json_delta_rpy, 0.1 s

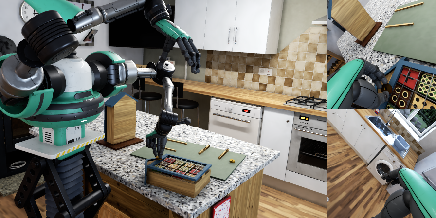R 429 6 526, 0 0 -100, 100 0 0, 96, tips 15 -12 123, 21 106 124, 4 106 125, -13 107 122, -28 104 102. L 225 307 106, 0 -1 -100, 79 -61 1, 12, tips 15 -32 124, 24 -62 125, 6 -58 123, -10 -40 66, -22 -39 59. Base. Camera 797 -815 608, -43 87 -23, 89 45 5

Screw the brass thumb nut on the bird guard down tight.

{"left": {"position": {"x": -0.1, "y": -0.1, "z": 3.9}, "rotation": {"roll": -0.3, "pitch": -0.2, "yaw": -4.5}, "grip": 0.17, "middle": {"middle_x": 0.3, "middle_y": -2.0, "middle_z": 1.0}}}
